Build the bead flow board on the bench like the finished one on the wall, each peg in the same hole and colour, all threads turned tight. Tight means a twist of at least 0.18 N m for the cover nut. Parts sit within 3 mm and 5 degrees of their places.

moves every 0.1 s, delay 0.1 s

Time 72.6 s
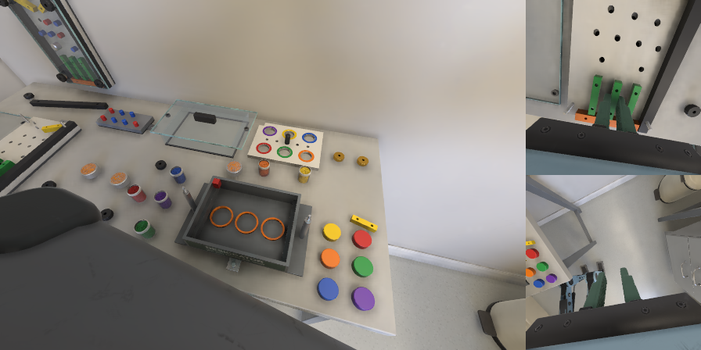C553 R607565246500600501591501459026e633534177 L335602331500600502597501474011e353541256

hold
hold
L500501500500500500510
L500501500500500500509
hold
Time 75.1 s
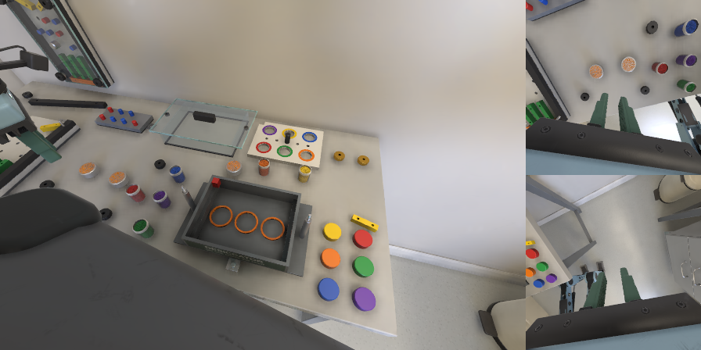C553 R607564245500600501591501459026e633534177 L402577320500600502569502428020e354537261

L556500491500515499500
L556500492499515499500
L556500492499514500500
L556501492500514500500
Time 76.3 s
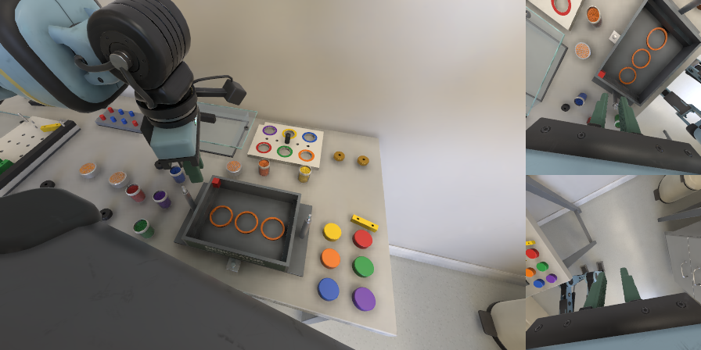C553 R607564245500600501591500459026e633535177 L474578309500600501511501401020e399537318

L555500492500514500500
L555501491500514500500
L555500492500514499500
L555500492500513499500
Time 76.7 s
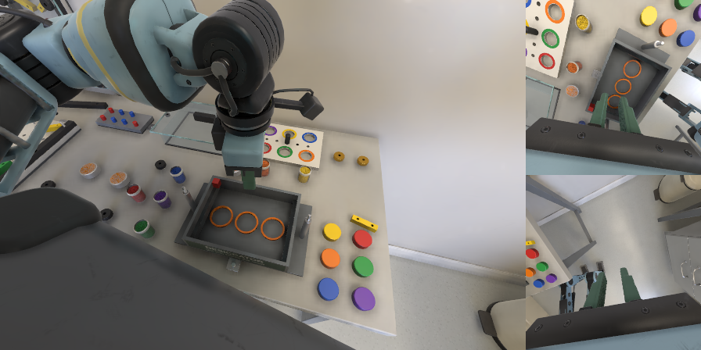C553 R607565246500600501591500459026e633535177 L498578305500600501490501400020e425536326

L555500492500512500500e556495499
L556500492500512500500
L556499492500512499500
L555500492501512499500
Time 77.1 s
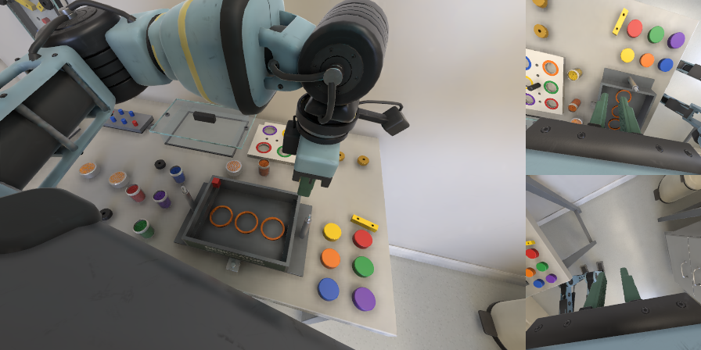C553 R607564245500600501591500459026e633535177 L521577301500600500472500404020e450534325

L555500492501511499500
L553506493500511499500
L549516494500510499500
L535527495500508499500
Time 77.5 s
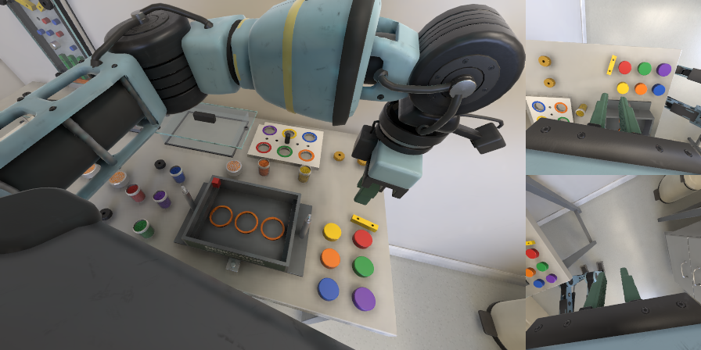C553 R607564246500600501591500459026e633535177 L545578297500600500456500410020e472534318

L517535498
L504535501500502499500
L500527501
L499516501
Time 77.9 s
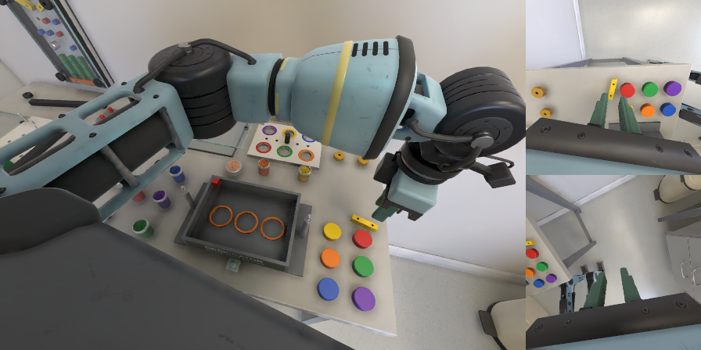C553 R607564245500600501591501459026e633535177 L554592296500600500449500414020e480541314

L500507500
hold
hold
L498508501
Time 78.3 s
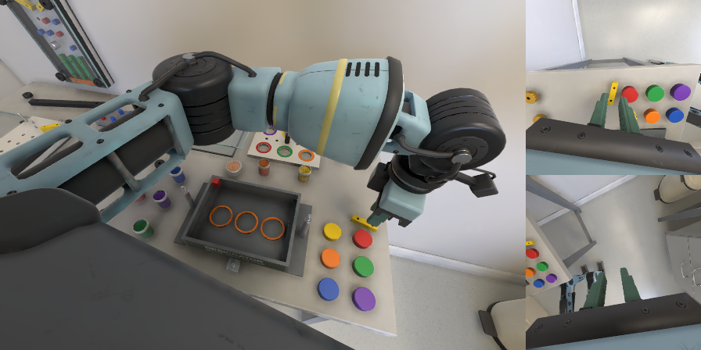C553 R607564245500600501591501459026e633535177 L554596296501600500449500414020e480544314

L497516502
L497520502
L498519502
L499515501
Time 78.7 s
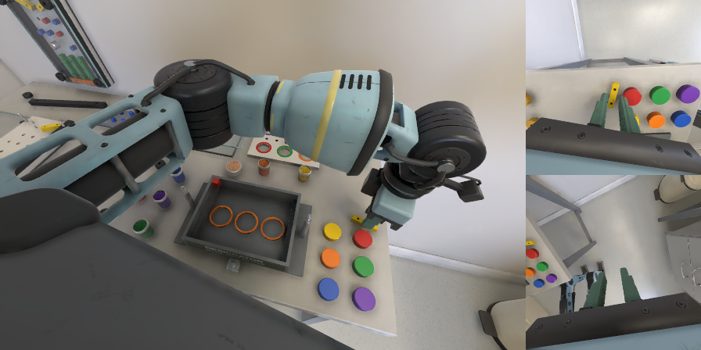C553 R607564245500600501591501459026e633535177 L554601297501600500449500414020e479546314

L500511500
L500511500
hold
L500511500501499501500
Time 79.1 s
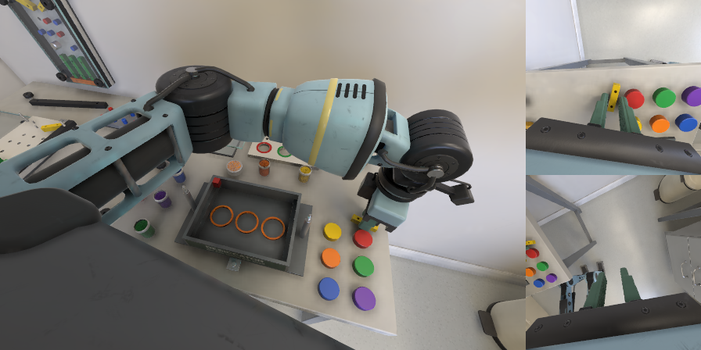C553 R607564246500600501591501459026e633535177 L554604297501600499449500414020e479548315

hold
hold
L500505500
L500500500
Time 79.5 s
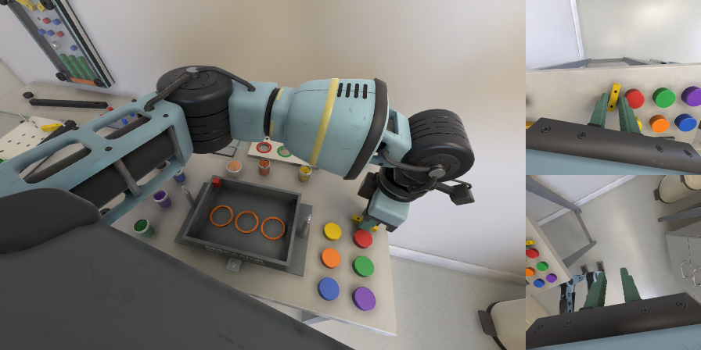C553 R607564246500600501591501459026e633535177 L554604297500600499449500414020e479548314

L499496501
L498494502501500499500
L494495504
L491498506
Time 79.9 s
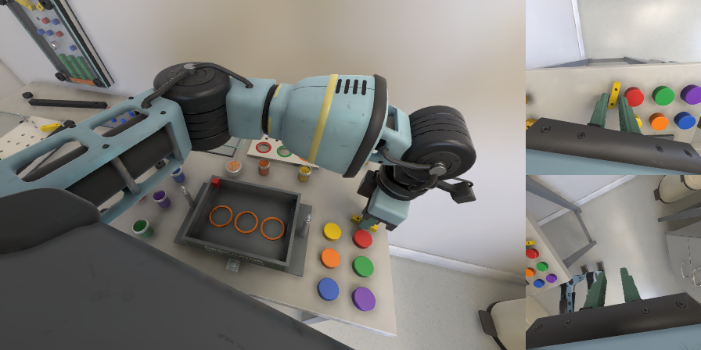C553 R607564245500600501591501459026e633535177 L553602297501600500449501414020e478547315

L493501505
L497504503
L499507501
L499509501
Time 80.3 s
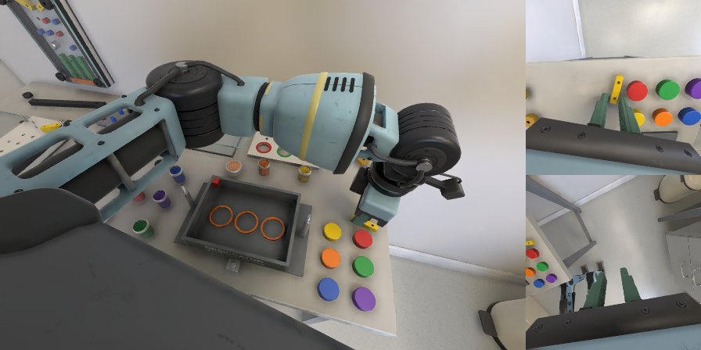C553 R607564245500600501591501459026e633535177 L550603299501600500449501414020e475547316

L500509500
L500507500
hold
L500501500
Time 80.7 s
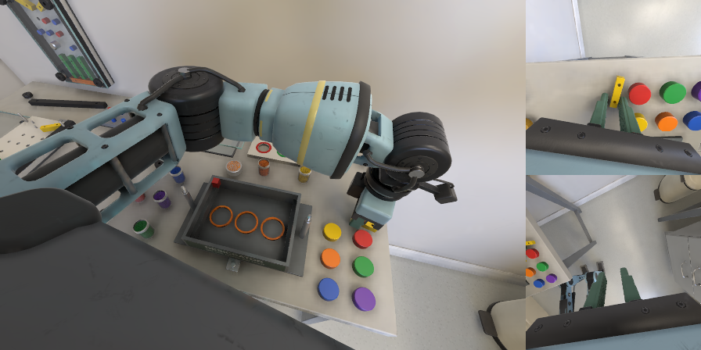C553 R607564245500600501591501459026e633535177 L550606299501600500449501414020e475549316

hold
hold
L500500500500500500487
hold
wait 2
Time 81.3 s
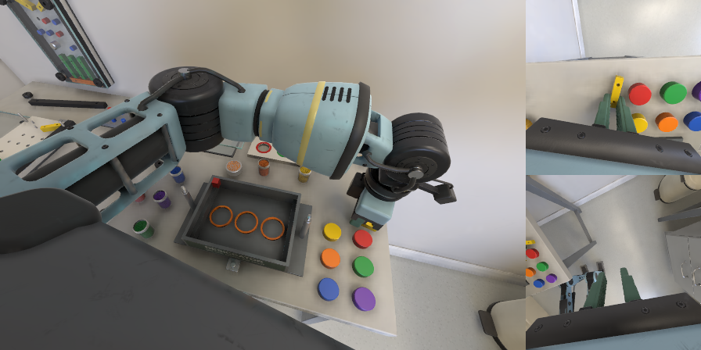C553 R607564245500600501591501459026e633535177 L550606299501600500449501414012e475549316

L500494500
L500485500
L499472501500497500500
L496461502500492500500
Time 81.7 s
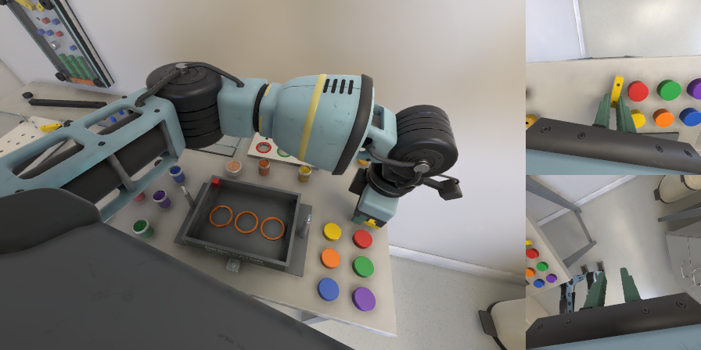C553 R607564245500600501591501459026e633535177 L550602299501600500450501414011e475548316

L485460506500485500500
L468470512500477501500
L454483518499471501500e456489517
L449493520499469500500
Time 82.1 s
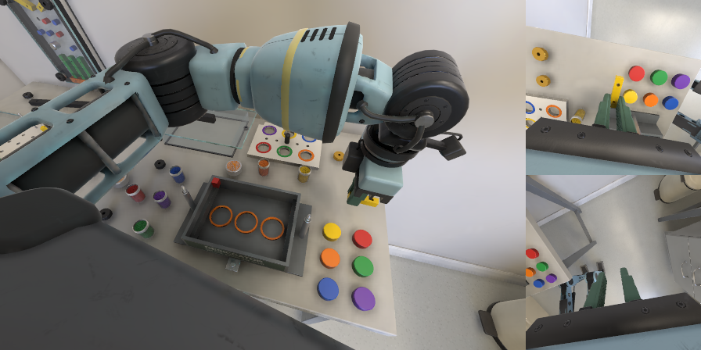C553 R607564246500600501591501459026e633535177 L541587303501600501474501403011e468540320

L448499520500467500500
L448501520500465501500
L448501521500464501500
L448501521500464500500
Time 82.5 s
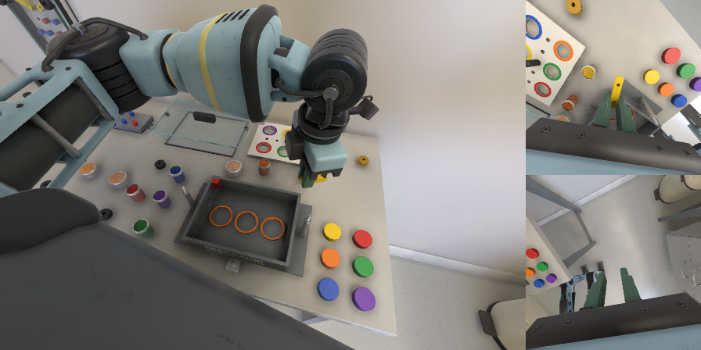C553 R607565245500600501591501459026e633535177 L518587312501600501524501403011e446539326

L447500520500463500500
L447500520500463500500
L448500521500464501500e446498490
L448500521500465501500e450497487
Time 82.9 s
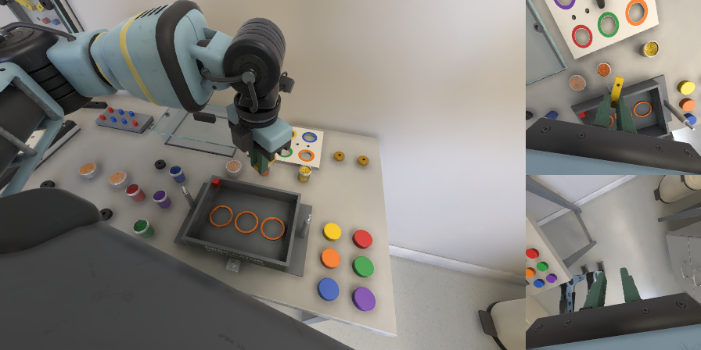C553 R607565245500600501591501459026e633535177 L499587320501600501566500425011e422540325

L449499520500466500500e452499484
L449500520500468500500e453501481
L452499519500472500500e459500480
L457500517500477500500e464499480
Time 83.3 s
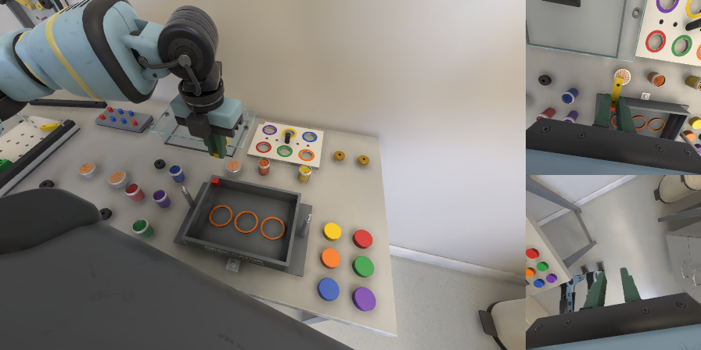C553 R607564245500600501591501459026e633535177 L474586330501600501596500471011e401539319

L466500513500483501500
L476500510500489501500
L486501506500493500500
L494500503500497500500
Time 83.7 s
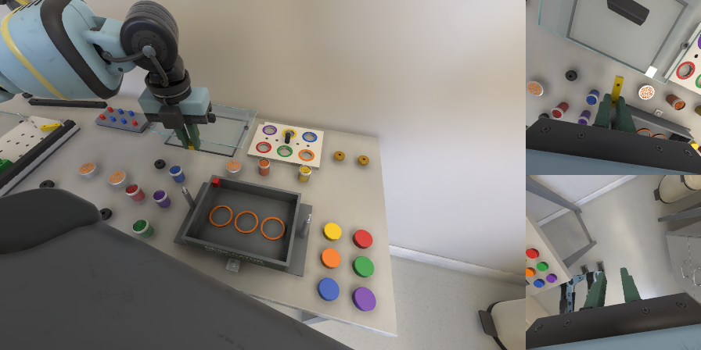C553 R607564245500600501591501459026e633535177 L461586335500600501600500494011e389539312

hold
hold
hold
B500501500
B501504501
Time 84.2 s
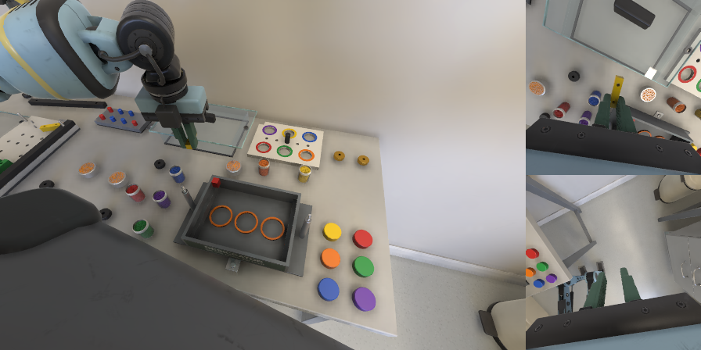C553 R607564245500600501591501459026e633535177 L460586335500600501600500495011e388539311

B501508502
B501512503
B502516505
B502520506
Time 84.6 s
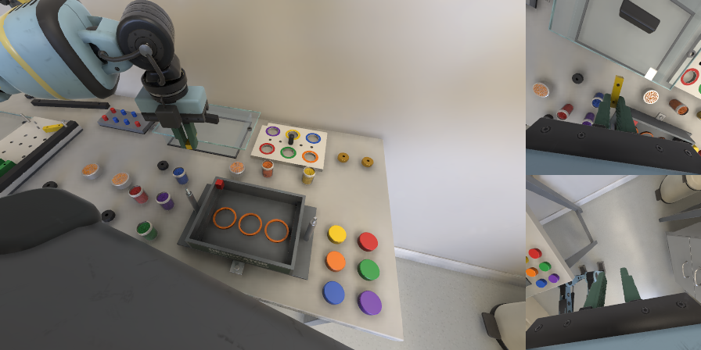C553 R607564245500600501591501459026e632535177 L460586335500600501600500495011e387539311

B502524507
B503527507
B503530508
B503533509
